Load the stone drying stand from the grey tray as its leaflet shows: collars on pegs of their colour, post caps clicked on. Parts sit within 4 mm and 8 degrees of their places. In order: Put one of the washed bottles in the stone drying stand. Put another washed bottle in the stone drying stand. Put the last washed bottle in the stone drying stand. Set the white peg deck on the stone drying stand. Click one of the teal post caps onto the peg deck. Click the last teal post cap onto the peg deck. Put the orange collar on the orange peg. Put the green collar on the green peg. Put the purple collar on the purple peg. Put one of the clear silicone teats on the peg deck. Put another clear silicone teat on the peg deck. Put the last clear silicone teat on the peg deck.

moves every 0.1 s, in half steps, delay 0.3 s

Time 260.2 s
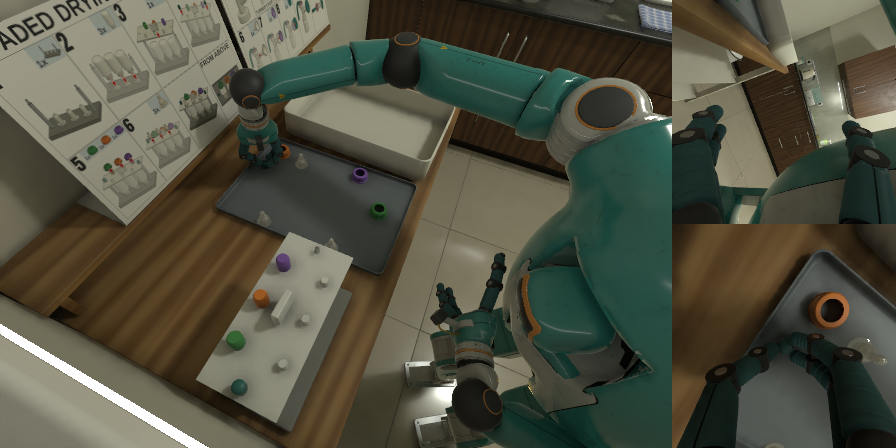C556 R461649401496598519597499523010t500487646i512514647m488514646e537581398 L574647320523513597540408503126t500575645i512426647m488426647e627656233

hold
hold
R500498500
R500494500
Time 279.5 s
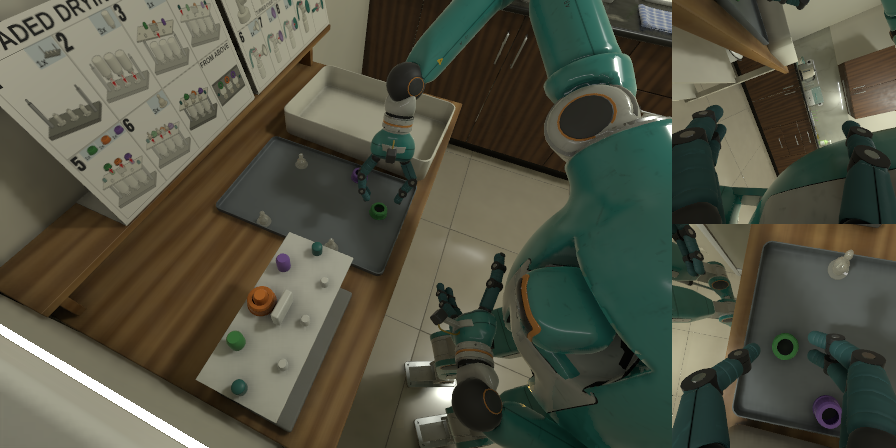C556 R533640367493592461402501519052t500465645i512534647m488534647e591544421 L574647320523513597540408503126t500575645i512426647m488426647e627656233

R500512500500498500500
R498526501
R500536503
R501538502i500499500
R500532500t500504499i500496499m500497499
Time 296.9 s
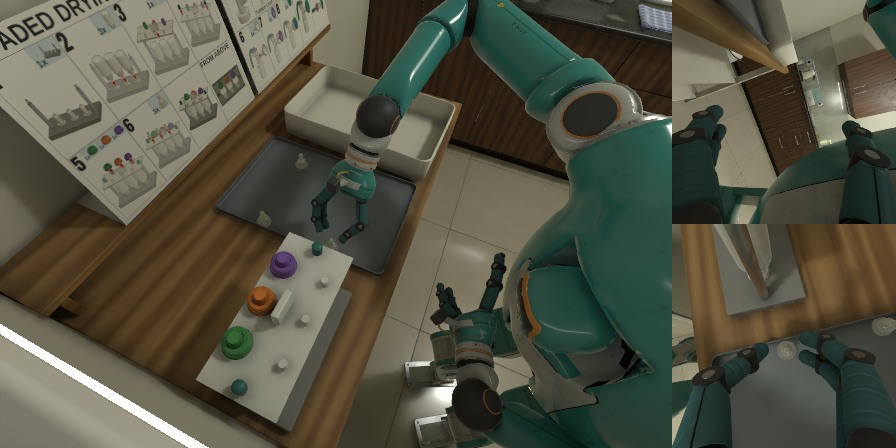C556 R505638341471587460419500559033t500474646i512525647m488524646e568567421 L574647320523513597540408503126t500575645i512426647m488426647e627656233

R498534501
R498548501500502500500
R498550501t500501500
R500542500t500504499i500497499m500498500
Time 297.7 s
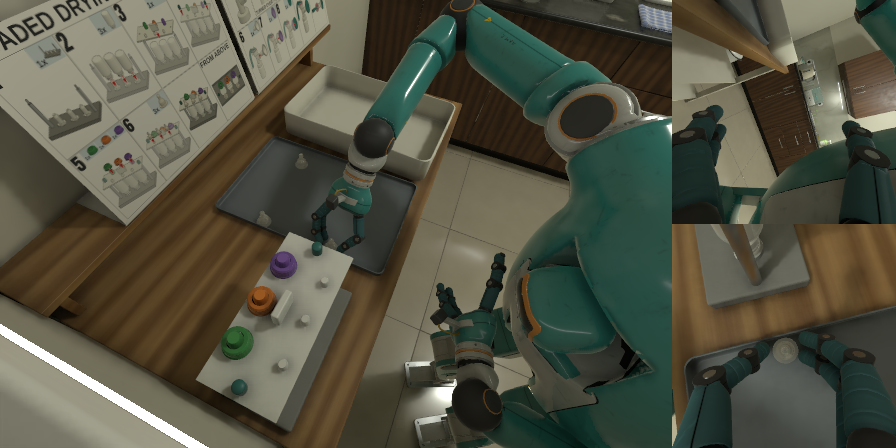C556 R504650342470587460420500559030t500476645i512524646m488523646e566573420 L574647320523513597540408503126t500575645i512426647m488426647e627656233

Rt500503500i500497500m500496500
Ri500496500
Rt500504500m500496500
Rt500504500i500496500m500496500
Rt500504500i500496500m500496500
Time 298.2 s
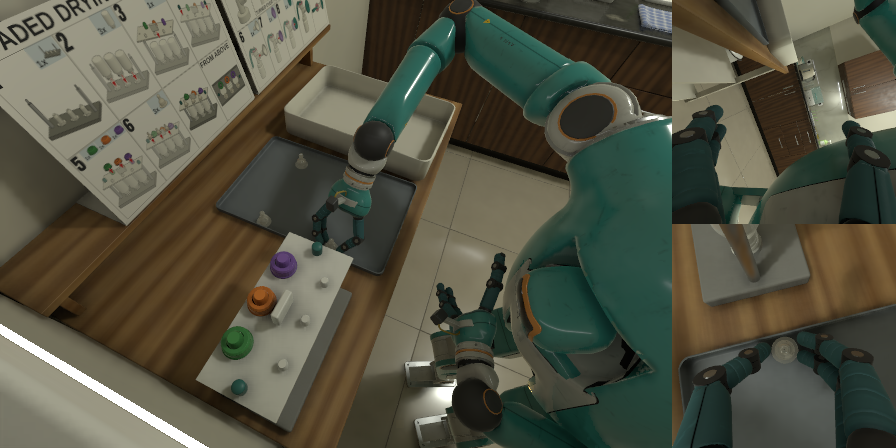C556 R504650342470587460420500560027t500477645i512522646m488521646e566574420 L574647320523513597540408503126t500575645i512426647m488426647e627656233

Rt500504500i500496500m500496500
Rt500499500i500496500m500501500
Ri500496500
Ri500496500
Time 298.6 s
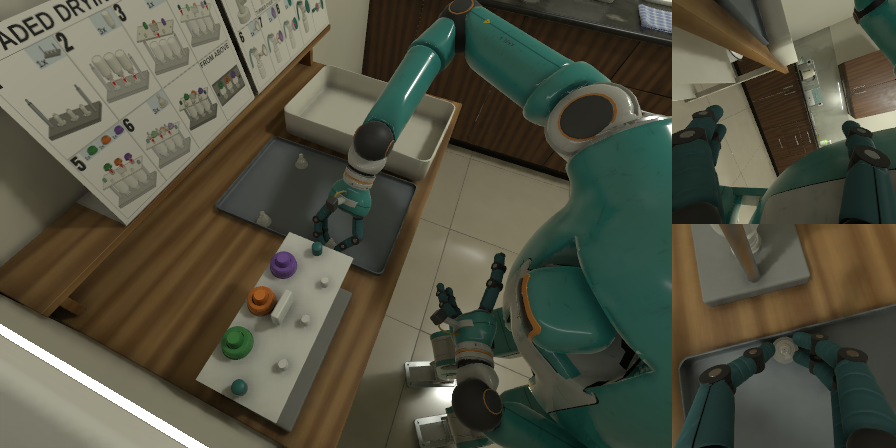C556 R504650342470587460420500560018t500482645i512517646m488517646e566574420 L574647320523513597540408503126t500575645i512426647m488426647e627656233

Ri500496500
Ri500496500
Ri500496500
Ri500496500
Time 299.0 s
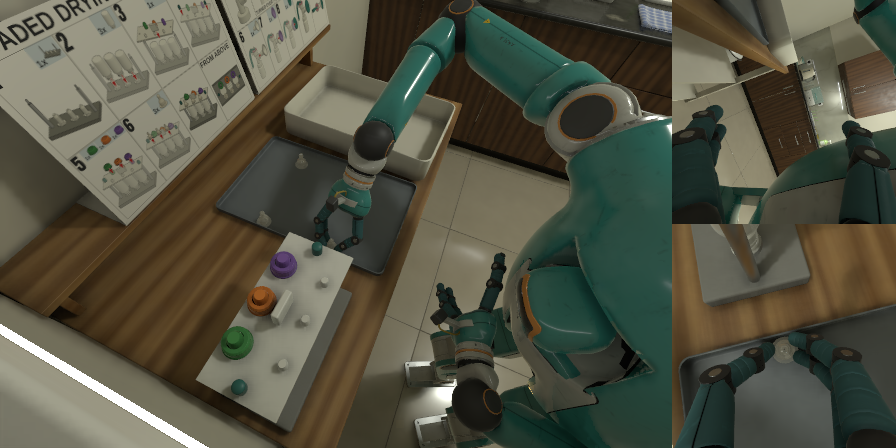C556 R504650342470587460420500560016t500481645i512512646m488517646e566574420 L574647320523513597540408503126t500575645i512426647m488426647e627656233

Ri500495500
Ri500499500
Rt500504499i500498498m500497499
Rt500503499m500498499
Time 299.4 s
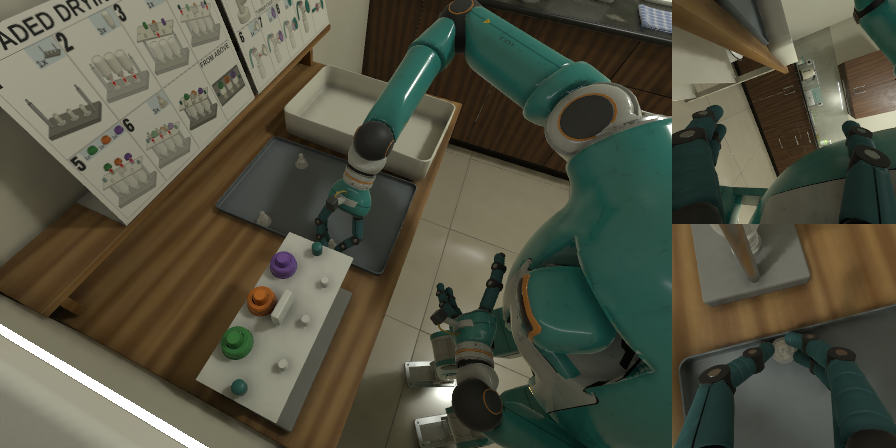C556 R504650342470587460420500560015t500481645i512508647m488518646e566574420 L574647320523513597540408503126t500575645i512426647m488426647e627656233

Rt500503499i500498499m500498499
hold
hold
Rm500498500
Rt500502500
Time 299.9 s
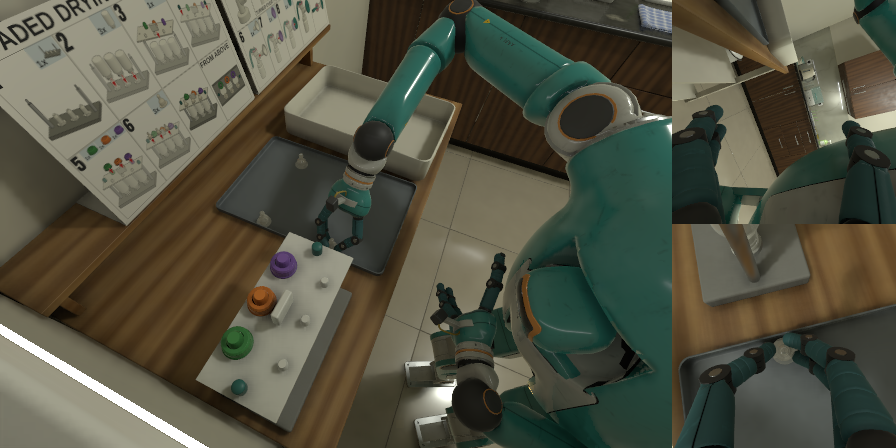C556 R504650342470587460420500560012t500482645i512507646m488516646e566574420 L574647320523513597540408503126t500575645i512426647m488426647e627656233

R500498500
Rt500503499i500498499
R500496500m500497499
R500494500t500503499
R500486500
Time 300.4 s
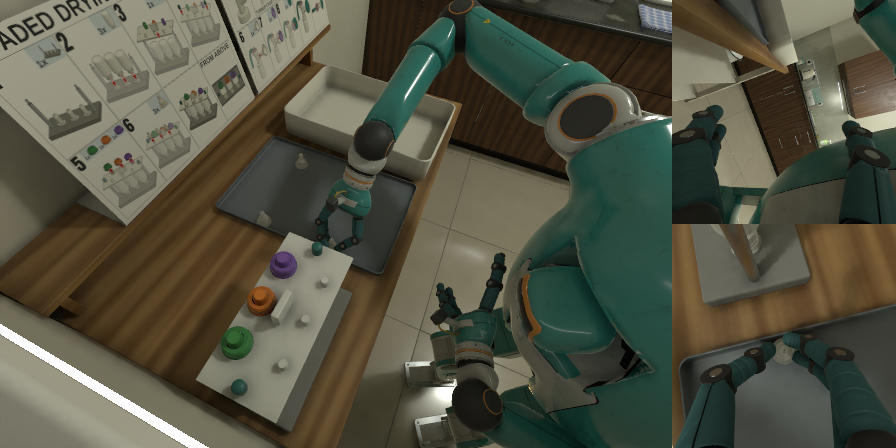C556 R504650342470587460420500560012t500483645i512507646m488516646e566574420 L574647320523513597540408503126t500575645i512426647m488426647e627656233

R497472500502502499500i500498500
R492444499502508499500t500503499
R485418497500512500500e504456499
R478406492501516502500m500496499
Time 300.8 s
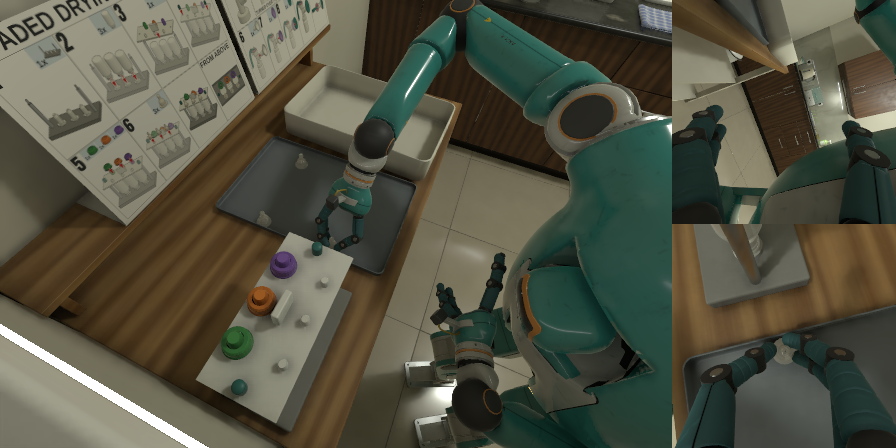C556 R505649342470587460420500560011t500483645i512506645m488516646e566573420 L574647320523513597540408503126t500575645i512426647m488426647e627656233

R470402489503520500500
R467406483502520499500t500504499
R461404478503520500500i500498499
R460408471503520500500
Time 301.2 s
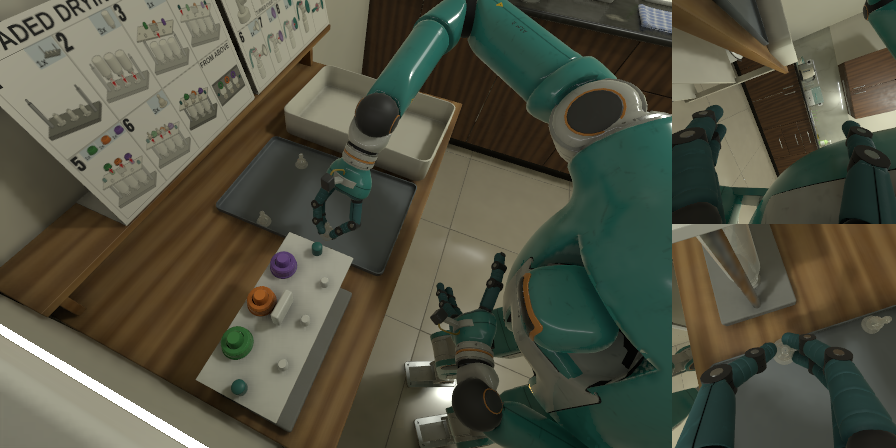C556 R501632341466587463425499566010t500483645i512506646m488516646e566566420 L574646320523513597540408503126t500575645i512426647m488426647e627655233

R458412462503520500500
R457416452503520500500m500496499
R458422444501520502500
R463430431501520502500
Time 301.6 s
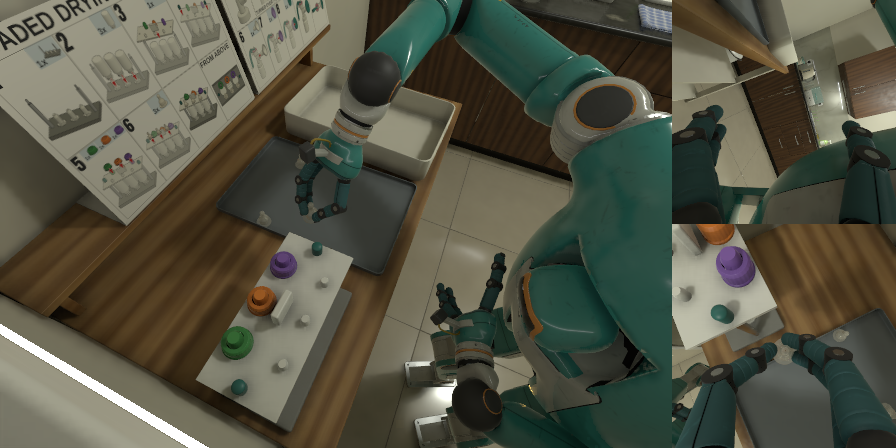C556 R494612336462587470436498577009t500484645i512505646m488515646e559564416 L574647320523513597539408503126t500575645i512426647m488426647e628655233

R470440421503520500500e419476416
R481456409503520500500
R494472403503520503500
R512492402503520503500
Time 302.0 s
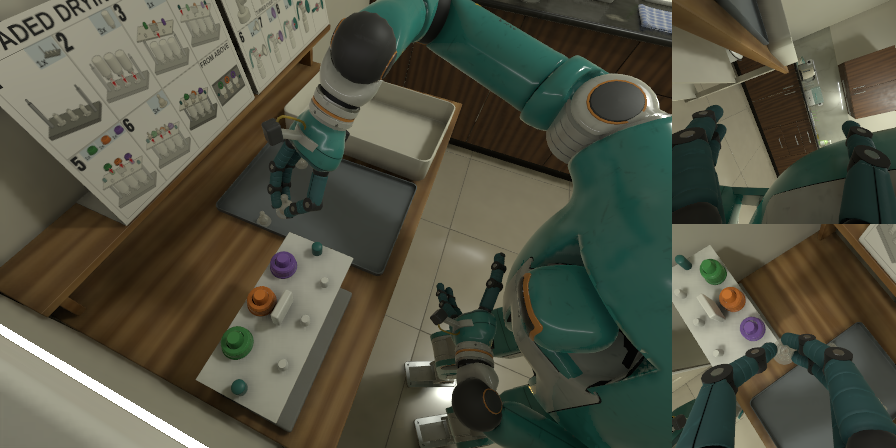C556 R485595325458588477448498585009t500484645i512505646m488515646e542563403 L574647320523513597540408503126t500575645i512426647m488426647e627655233

R527516404501520502500
R540538414501520502500
R547552429501520502500
R544560453500516500500
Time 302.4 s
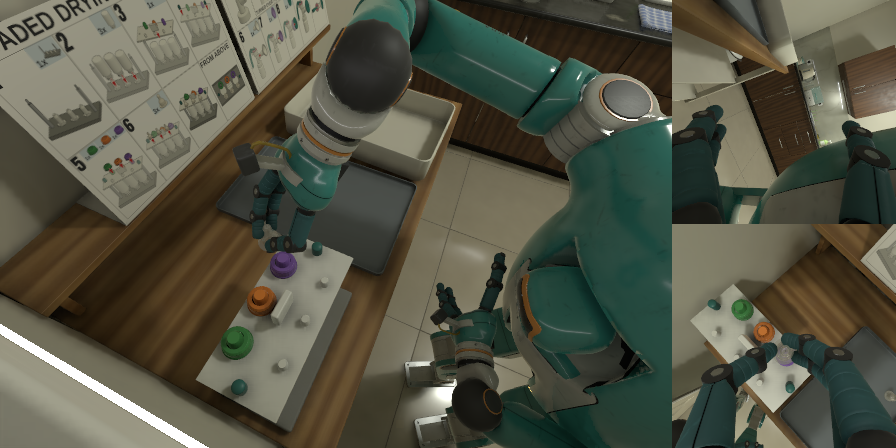C556 R484589305455588485461495592009t500484645i512505646m488515646e528558383 L574646320523513597540408503126t500575645i512426647m488426647e627656233

R535558473500510500500
R521546488
R509530495500502500500
hold
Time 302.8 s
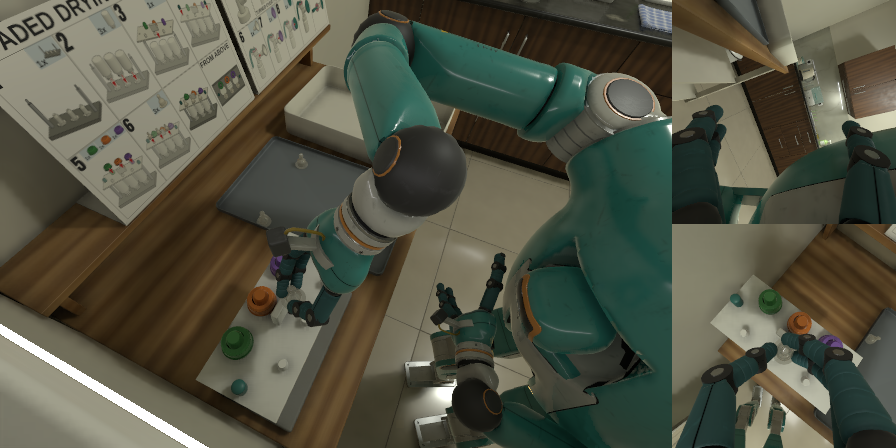C556 R492599290452587493474494596009t500484645i512505646m488515646e521561367 L574647319523513597540408503126t500575645i512426647m488426647e627656233

R500504500
hold
hold
hold
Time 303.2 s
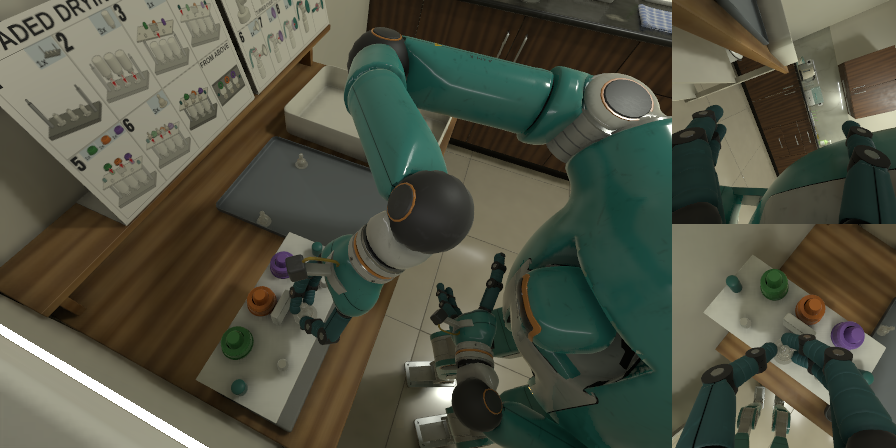C556 R495606288452587494477493597009t500484645i512505646m488515646e520565365 L574647320523513597540408503126t500575645i512426647m488426647e627656233

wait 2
R500504500498500504500
R502510499496500508500
R503520500496500508500
R503524500497498505500
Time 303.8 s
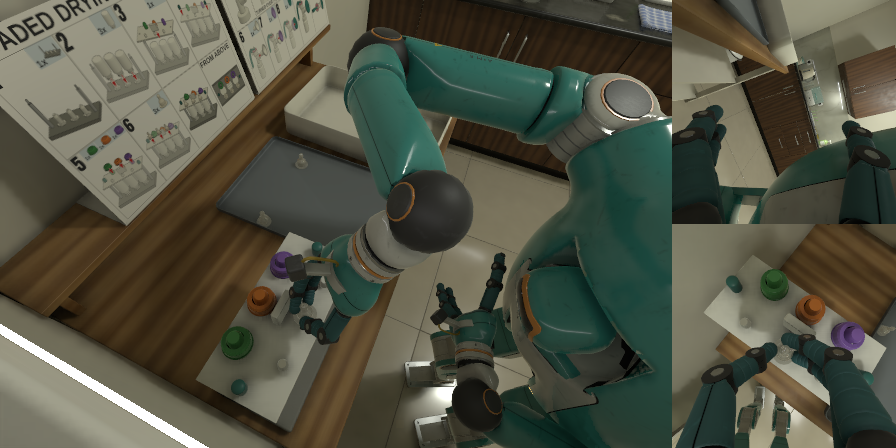C556 R495606288452587494477494597009t500484645i512505646m488515646e520565365 L574647320523513597540408503126t500575645i512426647m488426647e627656233

R502522499
R500516500t500503499i500499500m500497499
R500510500t500501500m500499500
R500506500t500499500i500501500m500501500
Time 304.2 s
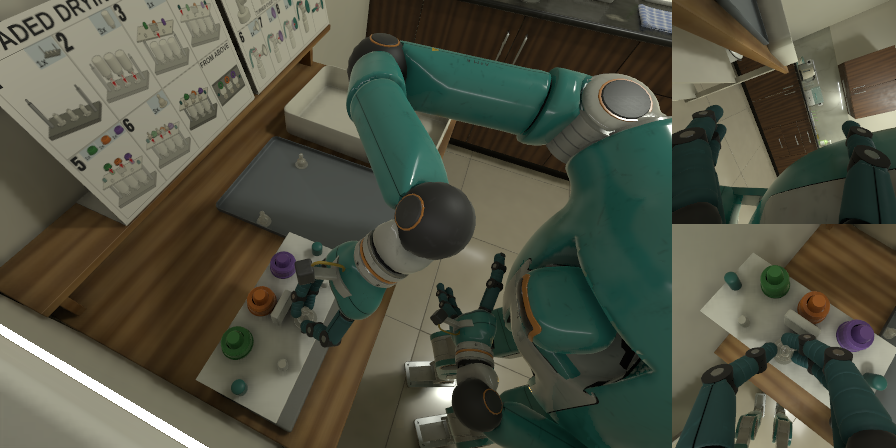C556 R495610288447585492477495597009t500484645i512505646m488515646e520567367 L574647320523513597540408503126t500575645i512426647m488426647e627656233

Rt500498500i500502500m500502500
Rt500496500i500504500m500504500
Rt500495500i500505500m500505500
Rt500494500i500516500m500506500
